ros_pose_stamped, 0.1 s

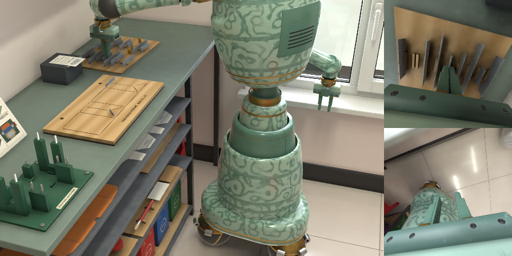R 3 -377 549, 1 1 -100, -87 -50 -1, 30. L 525 393 834, 0 0 -100, 86 51 0, 1. Base. Camera -1242 1246 1652, 69 -50 -52, -59 -80 -2
right_pose: {position: {x: 0.0029, y: -0.3771, z: 0.5489}, orientation: {x: -0.866, y: 0.500, z: 0.000, w: 0.007}}
right_gripper: {position: 0.0301}
left_pose: {position: {x: 0.5254, y: 0.3926, z: 0.8344}, orientation: {x: -0.494, y: -0.869, z: 0.000, w: 0.002}}
left_gripper: {position: 0.0009}
base: {forward: 0.0000, left: 0.0000, turn_left: 0.000}

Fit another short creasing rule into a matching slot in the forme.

left_pose: {position: {x: 0.5258, y: 0.3926, z: 0.8579}, orientation: {x: -0.494, y: -0.869, z: 0.000, w: 0.002}}
left_gripper: {position: 0.0000}
base: {forward: -0.0001, left: 0.0000, turn_left: 0.000}
